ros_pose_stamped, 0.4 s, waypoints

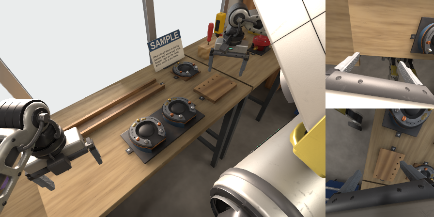R 436 -285 165, 0 0 -100, 82 58 1, 110. L 361 343 167, 0 0 -100, -3 -100 0, 110. Base. Camera 62 246 582, 60 -35 -72, -56 -83 -6
right_pose: {position: {x: 0.4364, y: -0.2846, z: 0.1649}, orientation: {x: 0.460, y: 0.888, z: 0.003, w: 0.001}}
right_gripper: {position: 0.1100}
left_pose: {position: {x: 0.3607, y: 0.3432, z: 0.1673}, orientation: {x: 1.000, y: -0.016, z: -0.002, w: 0.000}}
left_gripper: {position: 0.1100}
base: {forward: 0.0000, left: 0.0000, turn_left: 0.000}

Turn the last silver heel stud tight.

right_pose: {position: {x: 0.4371, y: -0.2920, z: 0.1668}, orientation: {x: 0.460, y: 0.888, z: 0.001, w: 0.001}}
left_pose: {position: {x: 0.3608, y: 0.3434, z: 0.1673}, orientation: {x: 1.000, y: -0.016, z: -0.002, w: 0.000}}
